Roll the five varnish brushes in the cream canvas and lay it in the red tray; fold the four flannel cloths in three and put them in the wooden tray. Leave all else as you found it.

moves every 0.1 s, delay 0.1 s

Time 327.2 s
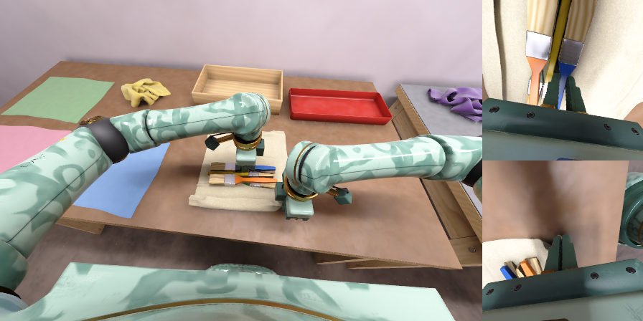C558 R531623284500600499494499400002e603565285 L505620314500600500505500600012e433573302

hold
hold
L500501499500500500510
L500501499500500500507
hold
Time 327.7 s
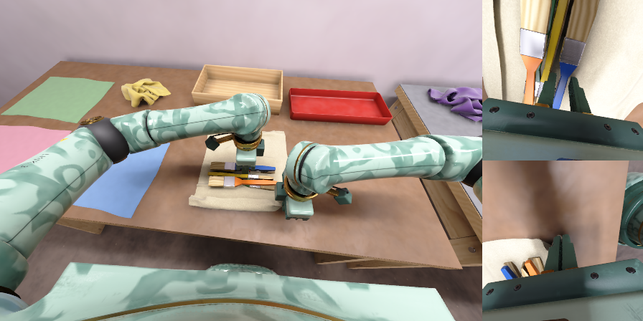C558 R531623284500600499494499400002e603565285 L505621314500600500505500600019e433573302

L500500500
L500496500
L500489500
L496483498
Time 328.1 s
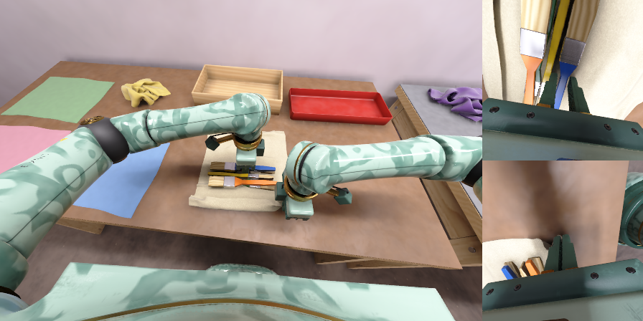C558 R531623284500600499494499400002e603565285 L505620314500600500505500600019e433573302

L490481495
L482482489e482489501
L474485483e473491498
L467490478500500500503e467493495
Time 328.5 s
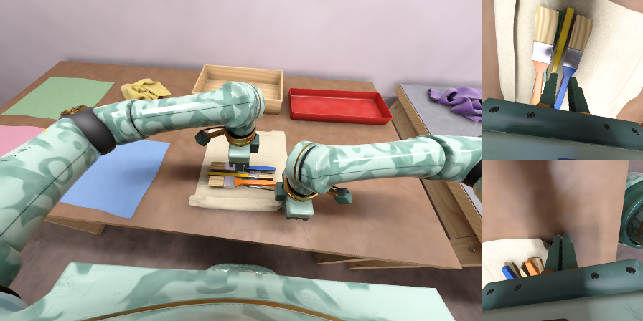C558 R531623284500600499494499400002e603565284 L498612310501600500505500600019e425567303

L463495475e463495492
L463499473e463498489
L463502473e464500486
L464505473e464502483
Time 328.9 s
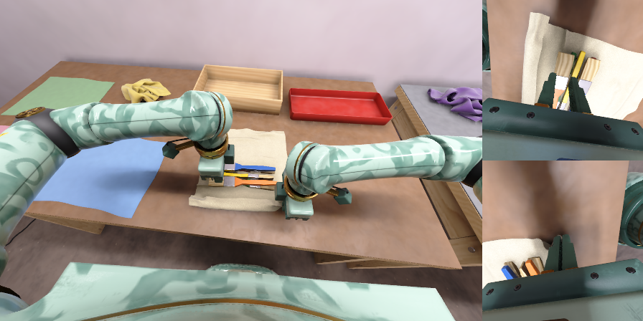C558 R531623284500600499494499400002e603565285 L483611299501600500505500600022e410566299

L465508473e466504480
L469511476500501501503e470507479
L476514480
L485512486
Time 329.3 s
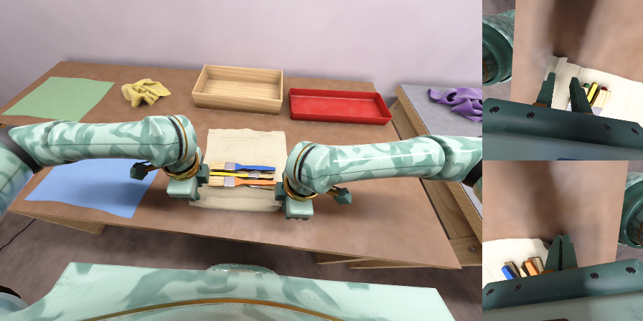C558 R531623284500600499494499400002e603565285 L470616290501600500506499600025e397569290

L493506493
hold
hold
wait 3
L500500500
